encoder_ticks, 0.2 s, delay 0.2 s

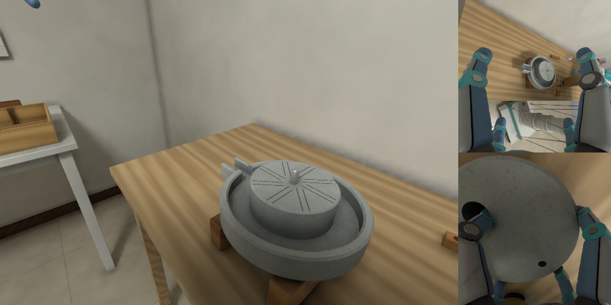R joints 20 90 -54 116 75 -58 -112, 293 -472 52, -1 1 -100, -84 54 2, 90, tips 0 -64 123, 64 0 124, 0 40 123, -65 0 124. L joints 13 82 24 86 -56 91 -43, 413 492 454, 44 -69 -58, 36 -46 81, 126, tips 0 73 123, 73 0 123, 0 -73 123, -73 0 123. Torso joints 521. Base. Head 28 28. Camera 158 41 343, 78 41 -47, 47 -88 0
2270,3071,1435,3362,2897,1390,774,90,0,-64,123,64,0,124,0,40,123,-65,0,124,2200,2984,2317,3021,1415,3083,1554,126,0,73,123,73,0,123,0,-73,123,-73,0,123,521,0,0,2048,2366,2365

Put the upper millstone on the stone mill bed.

2276,3108,1451,3400,2911,1384,789,75,0,-31,122,19,0,121,0,3,108,-20,0,124,2194,2983,2323,3021,1415,3085,1552,126,0,73,123,74,0,123,0,-73,124,-73,0,122,522,0,0,2048,2364,2365
